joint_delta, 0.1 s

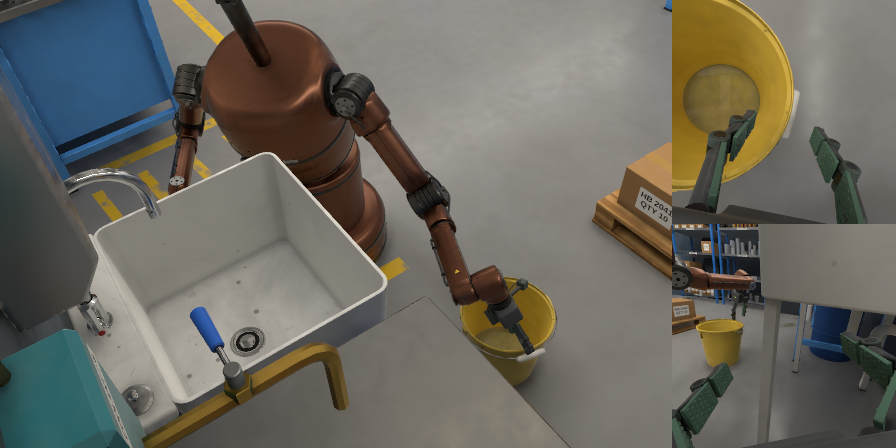R joints -11 26 -3 134 102 -46 78, 450 -95 472, 46 89 -7, 84 -41 35, 138. L joints 30 38 24 71 9 -85 -78, 548 767 311, -4 37 -93, 84 52 17, 77. Torso joints 36. Camera 1651 674 1918, -66 -24 -72, -23 97 -11

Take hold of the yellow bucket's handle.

L501499498487500515500500
